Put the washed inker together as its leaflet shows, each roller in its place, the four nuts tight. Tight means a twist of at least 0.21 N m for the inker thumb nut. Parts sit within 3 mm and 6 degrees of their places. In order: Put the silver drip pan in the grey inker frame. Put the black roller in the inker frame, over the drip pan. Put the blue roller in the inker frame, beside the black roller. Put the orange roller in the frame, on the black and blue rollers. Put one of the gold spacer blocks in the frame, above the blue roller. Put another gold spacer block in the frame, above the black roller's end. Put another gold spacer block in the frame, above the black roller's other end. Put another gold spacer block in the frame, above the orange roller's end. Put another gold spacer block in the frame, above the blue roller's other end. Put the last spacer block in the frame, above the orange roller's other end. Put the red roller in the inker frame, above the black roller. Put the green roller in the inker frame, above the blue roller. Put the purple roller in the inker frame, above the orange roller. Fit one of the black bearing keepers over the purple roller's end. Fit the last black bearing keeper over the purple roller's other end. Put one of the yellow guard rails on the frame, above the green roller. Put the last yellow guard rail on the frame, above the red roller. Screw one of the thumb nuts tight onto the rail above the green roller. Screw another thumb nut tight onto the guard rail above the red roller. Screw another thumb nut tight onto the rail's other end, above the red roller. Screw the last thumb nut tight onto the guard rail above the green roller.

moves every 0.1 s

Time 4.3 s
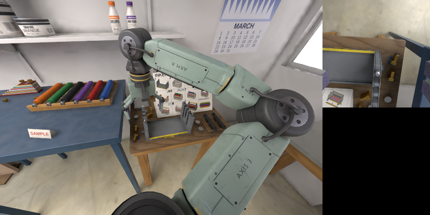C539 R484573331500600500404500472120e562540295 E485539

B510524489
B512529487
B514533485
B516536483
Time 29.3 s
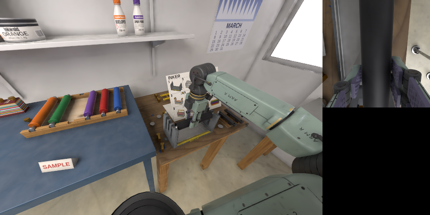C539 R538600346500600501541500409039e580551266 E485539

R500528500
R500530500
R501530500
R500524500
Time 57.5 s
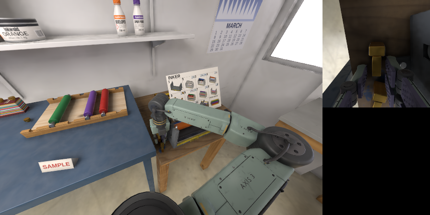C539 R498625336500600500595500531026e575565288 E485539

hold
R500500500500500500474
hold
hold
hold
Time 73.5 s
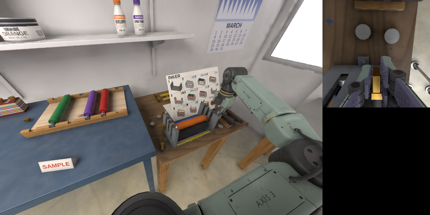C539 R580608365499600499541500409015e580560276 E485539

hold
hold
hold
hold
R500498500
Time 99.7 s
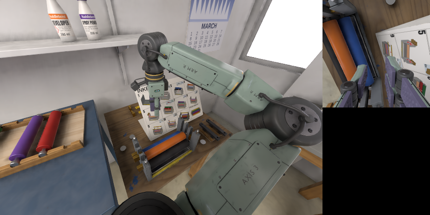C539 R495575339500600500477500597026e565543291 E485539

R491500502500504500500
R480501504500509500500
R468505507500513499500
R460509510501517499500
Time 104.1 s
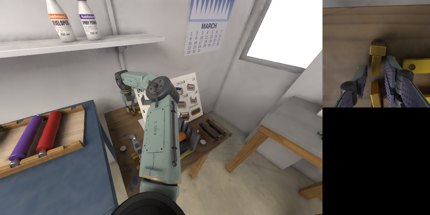C539 R444625399500600500587500550026e502550331 E485539

R499501500
hold
Re495493498
Re490485495
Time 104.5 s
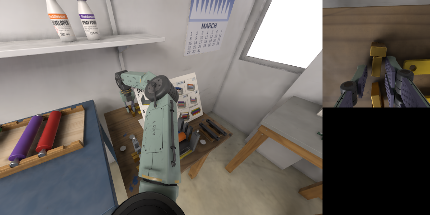C539 R444626399500600500587500550026e501549331 E485539

Re487483494
R500499500e487484494
Re486485494
Re487487494
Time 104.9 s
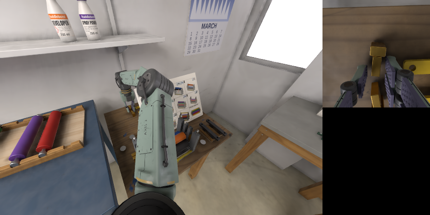C539 R444626399500600500587500550026e496542328 E485539

R500500500500501500500
hold
hold
hold
R500499500500500500474
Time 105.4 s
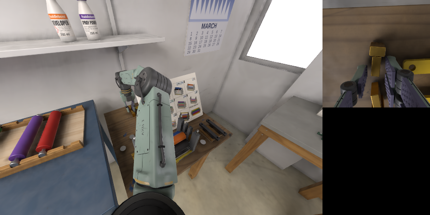C539 R444625399500600500587500549026e494540327 E485539

hold
hold
hold
hold
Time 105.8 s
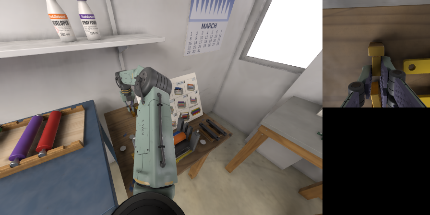C539 R444625399500600500587500549011e494540327 E485539

hold
R500498500
R500489500
R499477500e506497499
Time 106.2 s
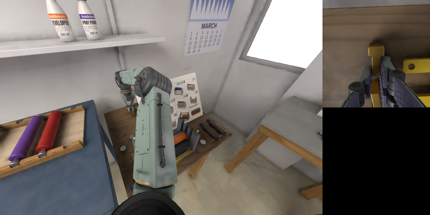C539 R444624399500600500587500549010e494540327 E485539

R500464500e511498499
R501459499500499500500e512499499
R501465494500498500500e512497498
R501474486500496499500e516493496
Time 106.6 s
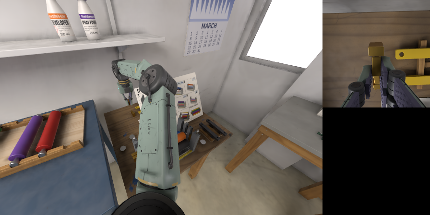C539 R444608398500600501586500550010e499538326 E485539

R502484472500492499500e526491494
R502488460500489499500e535493492
R503489453500486499500e539497492
R504488450500484499500e539503493
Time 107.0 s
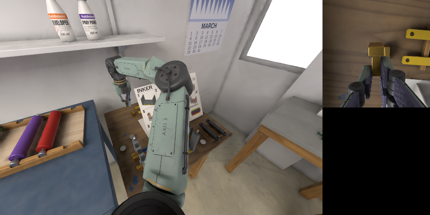C539 R445602383502600502578497563010e513535323 E485539

R507487449499484499500e539510494
R512486450499484498500e538517496
R518484454498483498500e537522497
R524483458498483499500e536525496
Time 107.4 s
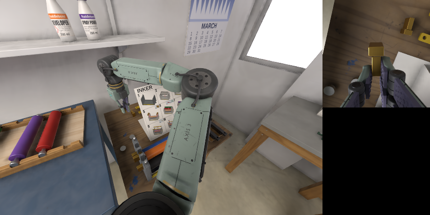C539 R450596363503600504560495580010e529540321 E485539

R531482463498483499500e537518490
R536483468497482499500e536508483
R541484474497481500500e537501476
R544486481497481500500e536499472
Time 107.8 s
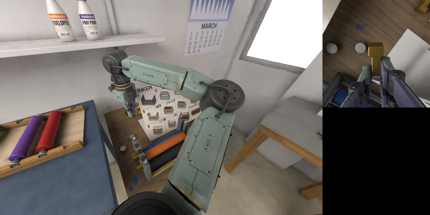C539 R463589350503600503540496591010e546545313 E485539

R548487487498481500500
R549489493498481500500
R550491497498480500500e530505471
R549492499498480500500e526499469
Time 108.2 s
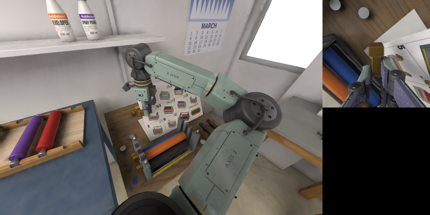C539 R486583346501600502510498599010e560547301 E485539

R551491500498481500500e525502469
R550492501499482500500e521499468
R551493502499481500500e519498468
R550492502499481500500e515495469
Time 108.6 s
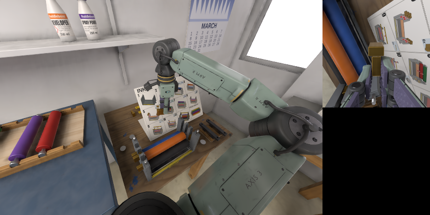C539 R508580346500600501482499598010e570547287 E485539

R550494502500482500500e513497471
R549496502500482500500e511496471
R546499502500483500500e509500477
R540504502500485500500e507500480
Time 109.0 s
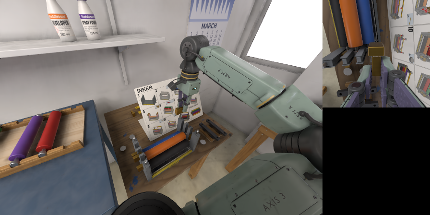C539 R526578347500600500459500591010e575547275 E485539

R526513501500490499500e505499485
R514518500500494499500e504502490
R506521500
R501520501
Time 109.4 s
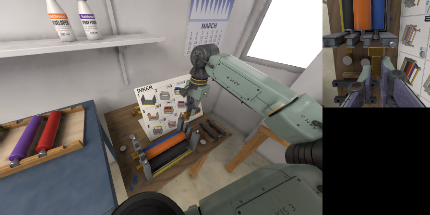C539 R536584347500600500447500585010e578548271 E485539

R500512500
hold
hold
R500500500
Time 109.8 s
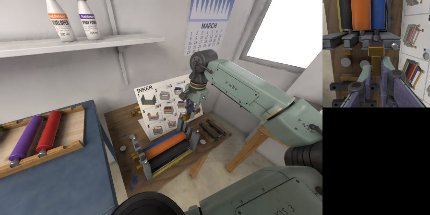C539 R537588347500600500447500585010e578550270 E485539

hold
R499503500
R499505500
R499505500500499500500
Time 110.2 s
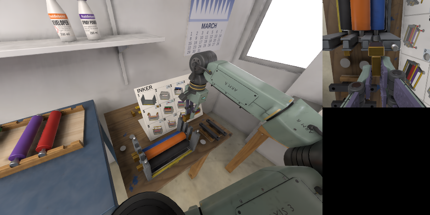C539 R536589347500600500447500585010e578550270 E485539

R500504499
R500504499
R500504500
R500504501
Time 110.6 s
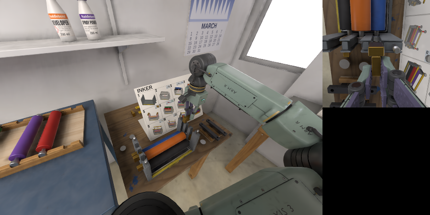C539 R536591347500600500447500585010e579551270 E485539

R500503500
hold
hold
R500501500
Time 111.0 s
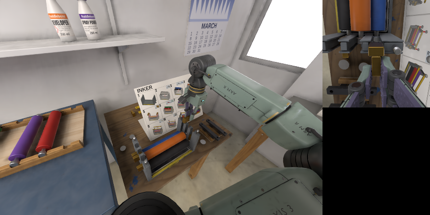C539 R536592347500600500447500585010e579552270 E485539

R500506500
R500513500
R500520500
R500525500
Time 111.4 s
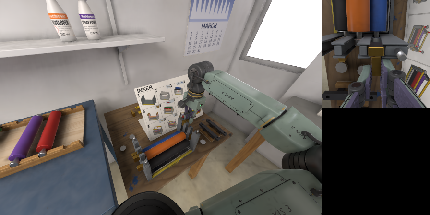C539 R536597347500600500447500585010e580554270 E485539

R500526500
R500525500
R500520500
R500514500
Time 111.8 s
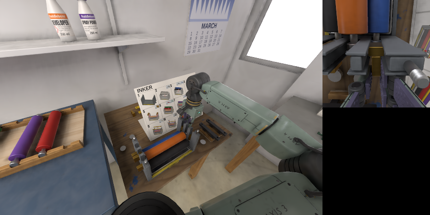C539 R536609347500600500447500585010e581560270 E485539

R500507500
hold
hold
R500501500500500500516
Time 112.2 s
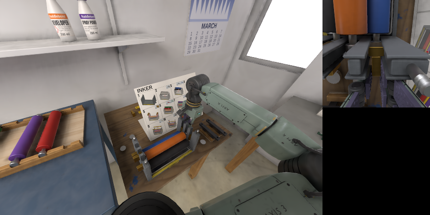C539 R536610347500600500447500585010e581561270 E485539

hold
R500500500
hold
hold
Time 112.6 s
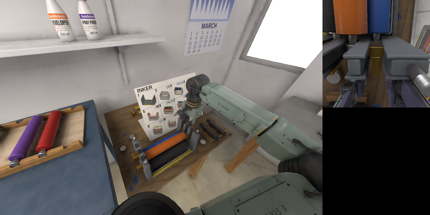C539 R536610347500600500447500585027e581561270 E485539

hold
R500495500
R500485500
R500472500
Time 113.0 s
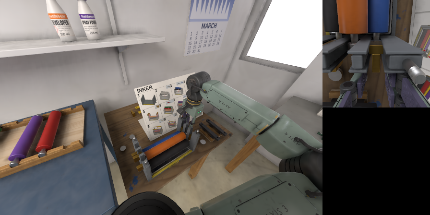C539 R536606347500600500447500585027e581559270 E485539

R500459500
R500452500
R500452500
R496462500499502500500
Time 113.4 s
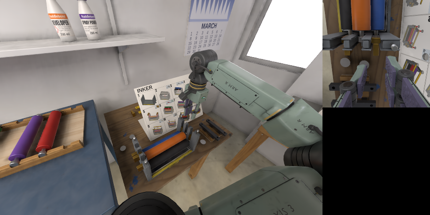C539 R536586347500600501447499585027e578550270 E485539

R488474499499504500500
R476485499500508500500
R464492499500512499500
R455496498500515499500e488488519
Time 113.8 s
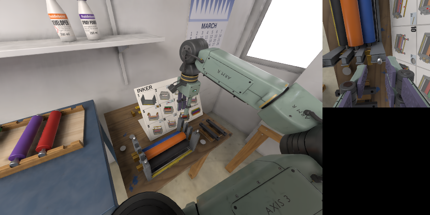C539 R527580347500600500457500590027e574543274 E485539

R450500497500516500500e488494524
R450503497500517500500e488501528
R450504498500517500500e485501531
R448505498500517500500e481494528
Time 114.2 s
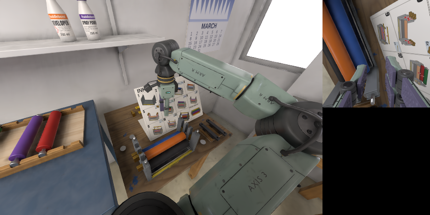C539 R502581345502600500483500599027e568542286 E485539

R450506497500517500500
R451506497501517500500e477492526
R450506499501517501500e476499531
R450508502501517501500e474505535
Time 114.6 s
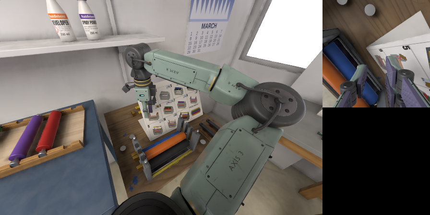C539 R484583344502600500505500600027e558538298 E485539

R450509504501518500500e469505536
R452511509501518500500e466503533
R455512515501517500500e466510533
R459515523501517501500e464512532
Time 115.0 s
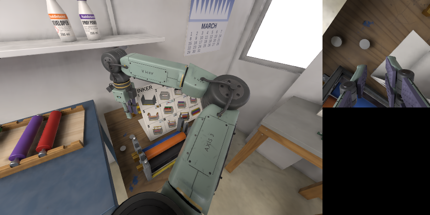C539 R461588349503600500534499594027e543541313 E485539

R464518531501516501500
R471519537501515501500
R477519542501515501500
R484519546501515501500
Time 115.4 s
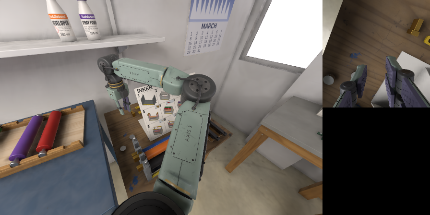C539 R448597365503600500554499584027e528545323 E485539

R490518549502515501500
R495517550502515502500
R499516551501515502500
R501517546501513501500
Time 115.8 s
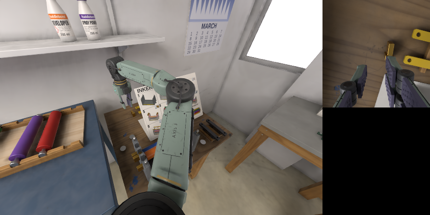C539 R446604386501600499571500570027e517550329 E485539

R502517537501510501500
R502517525501507501500
R502518514
R502515505
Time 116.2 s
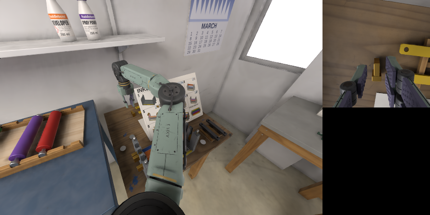C539 R446612395500600499577500564027e510556332 E485539

R502508501
hold
hold
R500500501
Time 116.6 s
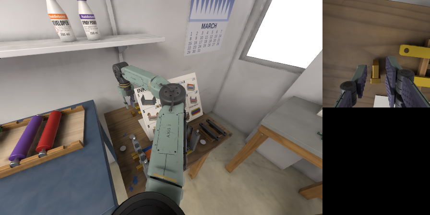C539 R446613395500600500577500564027e511557332 E485539

hold
hold
Re500494498
Re497484496
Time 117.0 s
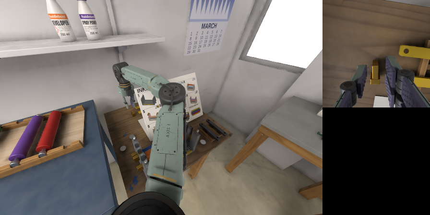C539 R446613395500600500577500564027e511556332 E485539

Re494475493
Re492473492
Re491474491
Re489475491
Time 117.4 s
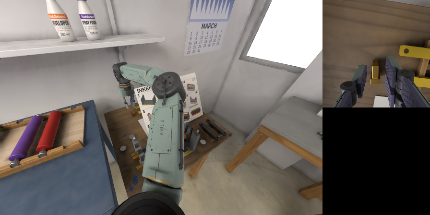C539 R446613395500600500577500564027e507545329 E485539

Re487477491
Re486478491
Re487482492
hold
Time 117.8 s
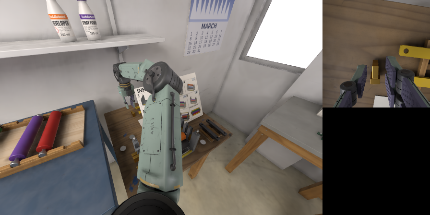C539 R446613395500600500577500564027e502536325 E485539

hold
hold
R501515500500501500500e505509504
R500528499e509519508
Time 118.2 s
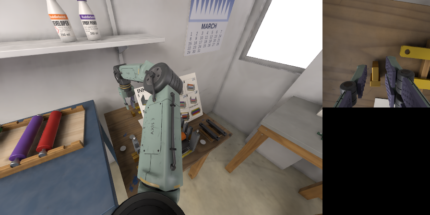C539 R446617395500600500577500563027e502537326 E485539

R500527500e509519508
R500517500e506513506
R500507499
hold
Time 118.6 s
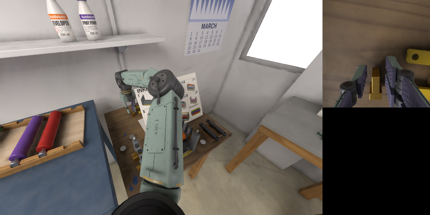C539 R446623394500600500577500563027e505543328 E485539

R500500501
hold
R500500500500500500473
hold
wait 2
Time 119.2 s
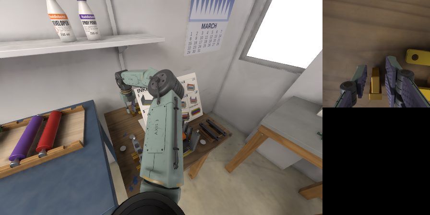C539 R446623395500600500577500563027e505543328 E485539

hold
hold
hold
hold
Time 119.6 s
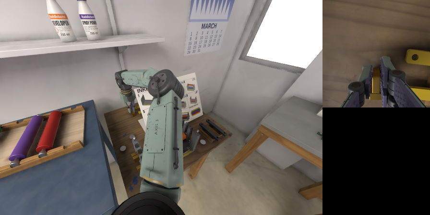C539 R446623395500600500577500563011e505543328 E485539

hold
hold
R500498500
R500490500e503501500
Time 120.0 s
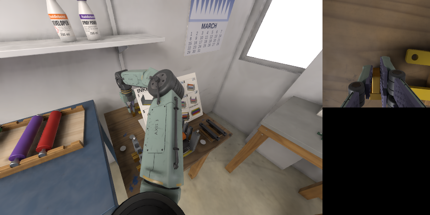C539 R446623394500600500577500563010e505543328 E485539

R500479500e506502500
R500469499e507501499
R500464497500501500500e507500499
R500469489500504499500e511499498
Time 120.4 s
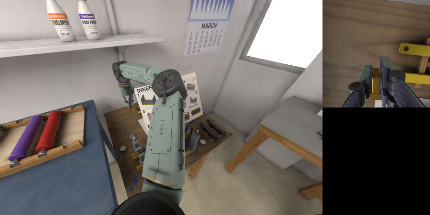C539 R446609394500600501578500562010e508543328 E485539

R501478479500508499500e517499497
R501482467501512499500e525499495
R502483458501515499500e529501494
R503482453501517498500e529504494
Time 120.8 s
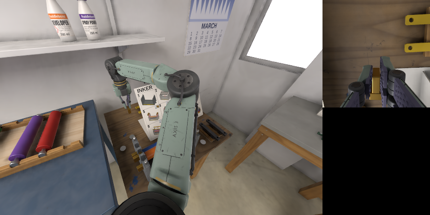C539 R447601379502600503588497547010e518542325 E485539

R506481454500517498500e527507494
R510480455500518499500e526506493
R515478457500518499500e526501490
R520477460500518500500e527492484
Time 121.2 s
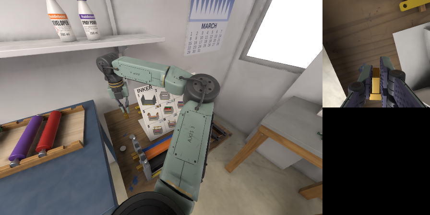C539 R451594362504600504597495525010e530544322 E485539

R526477463499519500500
R533479467499519501500
R537481473499519501500e534501478
R542484480499519501500e535508478
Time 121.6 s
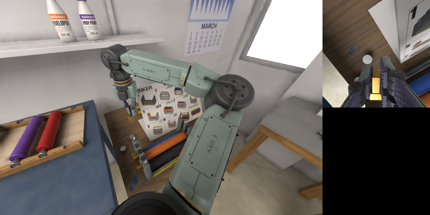C539 R466583348503600505600497494010e544540312 E485539

R545488486498519501500e534504473
R548490489498519501500e533501469
R549491492499519501500e531500467
R550493495499519501500
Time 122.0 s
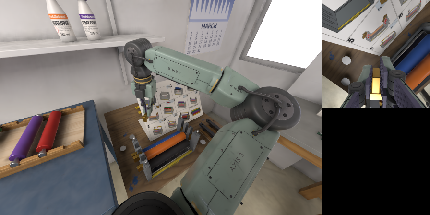C539 R487579344502600503594499467010e559541299 E485539

R550494496499519501500
R550494497499519500500
R551493497499518500500
R550494497499518501500
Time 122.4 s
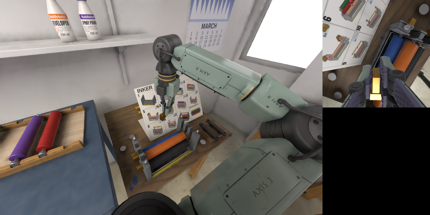C539 R506577342501600502583500445010e570542284 E485539

R549495498499518501500e514499467
R549496498499518500500e511496467
R550497498499518500500
R546501498499516500500
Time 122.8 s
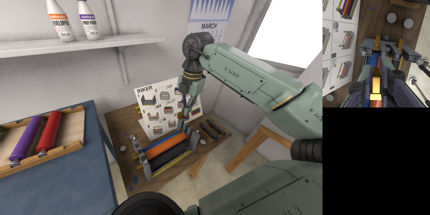C539 R530575341500600500563500422010e575542270 E485539

R539505498500514500500
R527512499500510500500
R515518499500506500500
R506521500
